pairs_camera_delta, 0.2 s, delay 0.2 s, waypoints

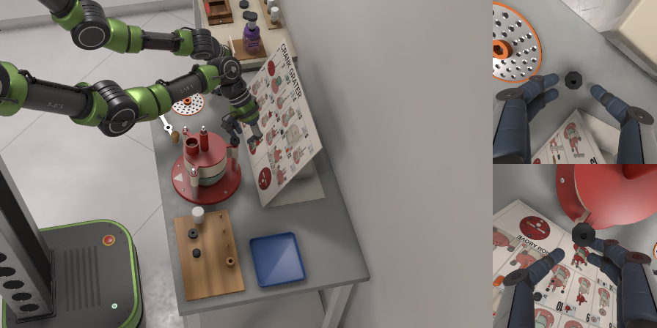R -8 -80 1783, -2 57 82, -79 -51 34, 31, tips 0 -23 145, 12 27 147, -12 24 147. L -86 -264 2054, -2 58 82, 76 -53 39, 43, tips 0 30 145, 12 -30 147, -12 -30 147. Base. Camera 1570, 2 -58 -82

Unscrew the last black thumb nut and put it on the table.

R: position x=-14 y=+19 z=-13 rotation rx=+0.0 ry=-0.1 rz=+0.1 grip=-10 thumb thumb_x=+0 thumb_y=-2 thumb_z=+0 index index_x=+0 index_y=-3 index_z=-1 middle middle_x=+0 middle_y=-1 middle_z=-1 | L: position x=+1 y=+1 z=-1 rotation rx=+0.1 ry=+0.0 rz=+0.0 grip=-1 thumb thumb_x=+0 thumb_y=-1 thumb_z=+0 index index_x=+0 index_y=+0 index_z=+0 middle middle_x=+0 middle_y=+0 middle_z=-1 | base forward=+0 left=+0 turn_left=+0.0
